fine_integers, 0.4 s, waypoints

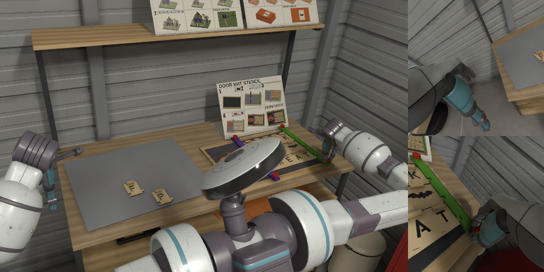R 538 -774 50, 1 -2 -100, 44 -90 2, 13, tips 22 40 153, 31 73 154, 6 74 154. L 455 476 303, 0 1 -100, -97 -26 0, 119, tips 21 14 152, 30 -130 154, 6 -130 154. Base. Camera -449 439 1021, 75 -40 -53, -44 -90 6
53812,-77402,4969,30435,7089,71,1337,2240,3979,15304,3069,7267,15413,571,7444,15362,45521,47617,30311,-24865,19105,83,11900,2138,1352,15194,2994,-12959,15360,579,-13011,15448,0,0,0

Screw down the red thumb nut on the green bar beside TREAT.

53627,-77495,4867,30539,7001,32,1461,2237,3874,15302,3069,7383,15410,550,7545,15362,45500,47597,30326,-24863,19104,82,11900,2137,1351,15194,2994,-12958,15361,579,-13009,15449,7,4,5
